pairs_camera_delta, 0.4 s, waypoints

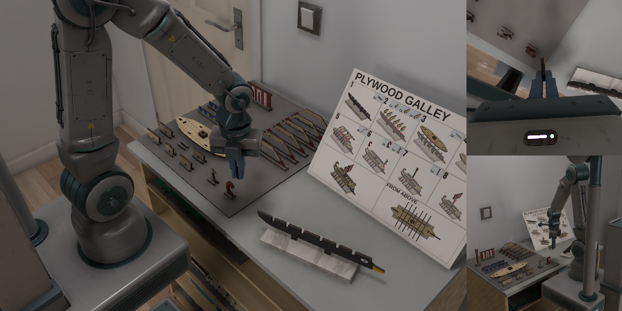R 11 40 1063, 5 76 65, 98 9 -18, 5. Base. Camera 840, -5 -76 -65

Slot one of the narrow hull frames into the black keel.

position x=+68 y=+71 z=-73 rotation rx=+0.7 ry=+15.7 rz=+13.4 grip=-5 | base forward=+0 left=+0 turn_left=+0.0
